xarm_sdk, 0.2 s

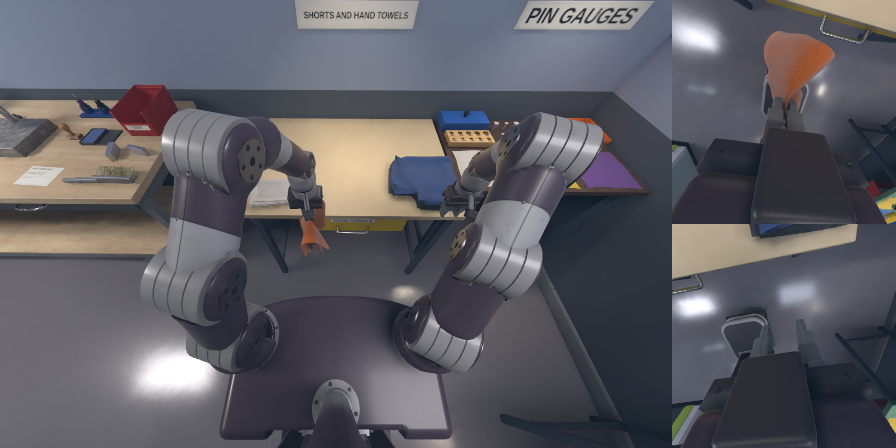R 449 -388 970, 7 -4 -100, 0 -100 4, 34. L 414 83 998, 1 -1 -100, 1 -100 1, 8. Base. Head 0 58. Camera 9 -1 1596, 53 0 -85, 0 -100 0
right.set_servo_cartesian([448.9, -388.1, 970.1, 177.8, -4.1, 0.4])
right.set_gripper_position(312)
left.set_servo_cartesian([414.2, 83.4, 997.9, 179.5, -0.6, 0.4])
left.set_gripper_position(75)
base.move(0.0, 0.0, 0.0)
head.move(-0.1, 57.9)

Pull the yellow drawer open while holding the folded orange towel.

right.set_servo_cartesian([451.6, -387.9, 968.6, 177.8, -3.9, 0.5])
left.set_servo_cartesian([416.9, 83.3, 996.8, 179.3, -0.4, 0.5])
left.set_gripper_position(39)
